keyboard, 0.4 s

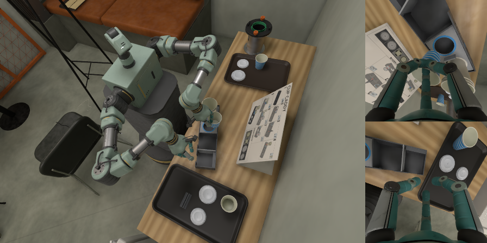R -106 919 279, 37 91 -19, -46 0 -89, 28, tips 0 -22 147, 19 11 146, -19 11 146. L 3 967 468, 36 93 -9, -89 37 26, 0, tips 0 6 146, 5 -2 145, -7 -4 146. Base. Camera 1130, -13 89 44, 99 15 0

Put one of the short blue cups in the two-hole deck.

L> a25 f15 w5
